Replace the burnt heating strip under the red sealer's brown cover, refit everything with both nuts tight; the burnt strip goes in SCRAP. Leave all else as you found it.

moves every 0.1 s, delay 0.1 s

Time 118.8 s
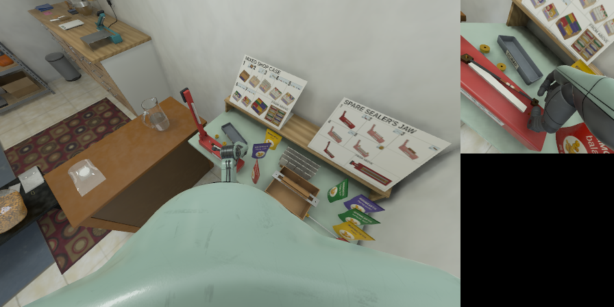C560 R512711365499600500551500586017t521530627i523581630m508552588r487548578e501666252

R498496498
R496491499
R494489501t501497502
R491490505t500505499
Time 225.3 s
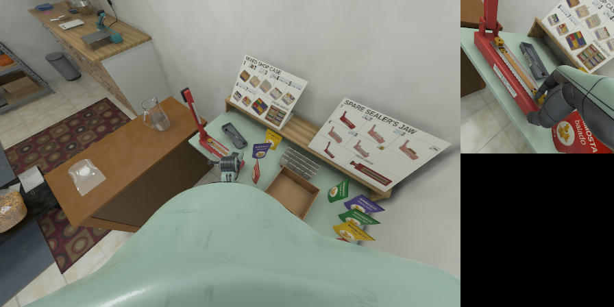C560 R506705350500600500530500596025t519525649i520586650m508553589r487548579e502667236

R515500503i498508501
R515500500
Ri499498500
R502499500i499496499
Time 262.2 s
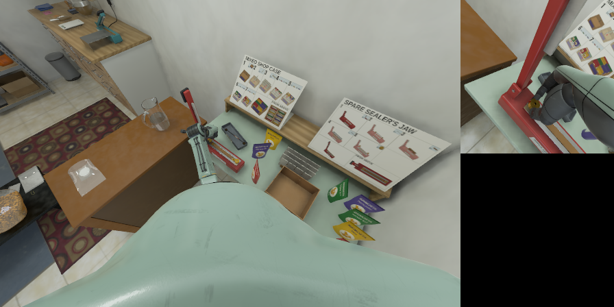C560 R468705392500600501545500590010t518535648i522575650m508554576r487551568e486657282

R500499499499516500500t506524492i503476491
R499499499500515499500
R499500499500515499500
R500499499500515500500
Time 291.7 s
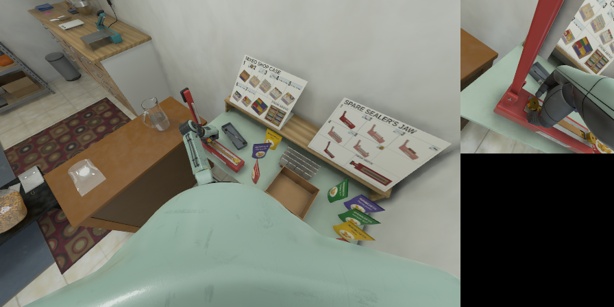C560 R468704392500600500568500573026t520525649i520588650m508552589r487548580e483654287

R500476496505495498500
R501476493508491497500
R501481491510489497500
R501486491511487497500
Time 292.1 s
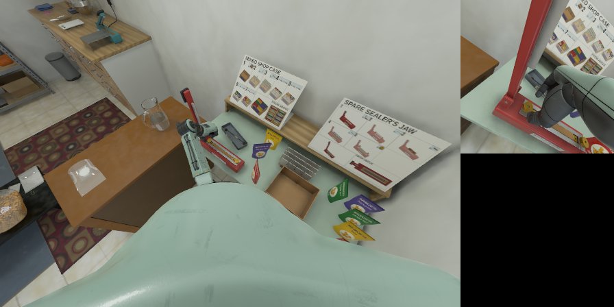C560 R468694390502600509561491579026t520525649i520588650m508552589r487548580e485658279

R502489491511487497500
R502489490511487497500
R502489490512487497500
R501489490512487497500
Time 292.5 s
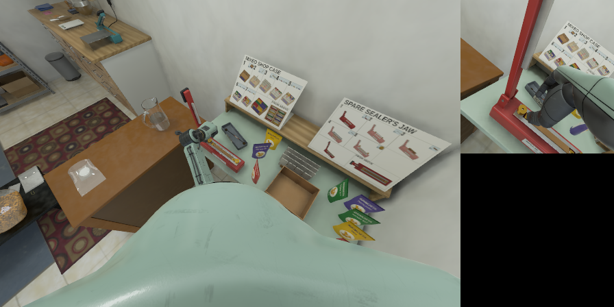C560 R469688387503596526543475587026t520525649i520587650m508552589r487548580e491664265

R501490490512487497500
R502490491512487497500
R503490491512487497500
R503490491512487497500
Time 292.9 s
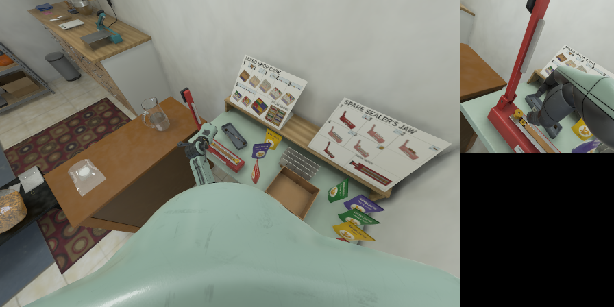C560 R469683384501590544524457587026t520525649i520587650m508552589r487548580e497666252

R502490491511486497500
R502490491511487497500
R502490491512487497500
R502491491512487497500
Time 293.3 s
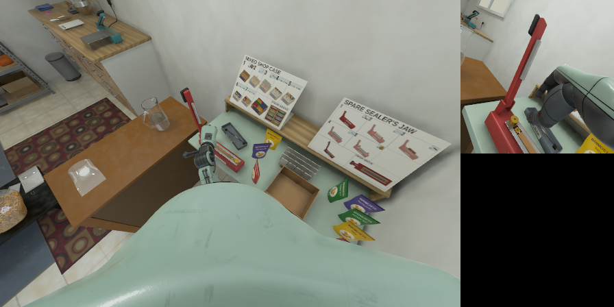C560 R470678380495581558504442581026t520525649i520587650m508552589r487548580e501667241

R503491492511488498500
R503492493509490498500
R502495495507493498500
R501497497505495499500
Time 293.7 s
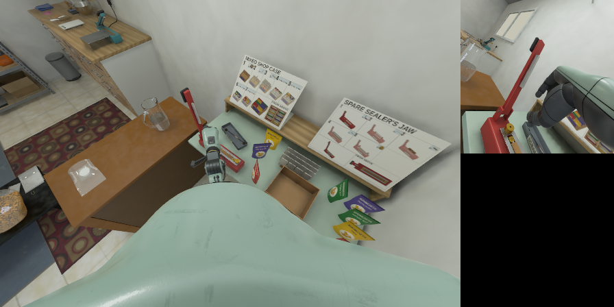C560 R471673377487572568488430571026t520525649i520587650m508552589r487548580e503667234

hold
hold
hold
R500499500
hold
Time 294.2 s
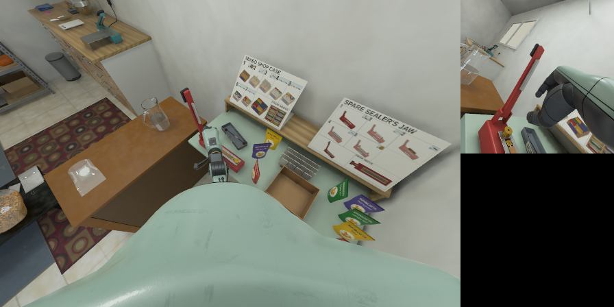C560 R471673377485570570486428568026t520525649i520587650m508552589r487548580e503667233

hold
hold
hold
hold
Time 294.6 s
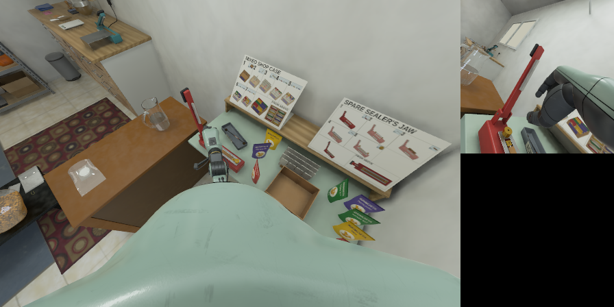C560 R471672377485570570486428568026t520525649i520587650m508552589r487548580e503667233

hold
hold
hold
hold
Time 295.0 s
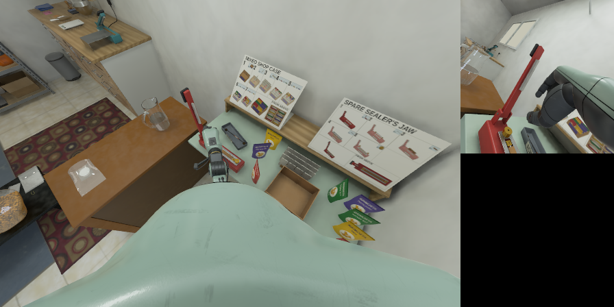C560 R471672377485570570486428568026t520525649i520587650m508552589r487548580e503667233

done
